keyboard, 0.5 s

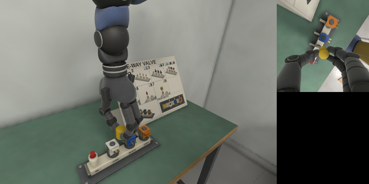R -50 298 336, 3 100 -1, 85 -4 -53, 22, tips 0 -22 176, 15 22 178, -15 22 178. Base. Camera 439, 1 45 89, 100 -2 0

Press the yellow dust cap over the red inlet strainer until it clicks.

> a78 f12 s36 x15
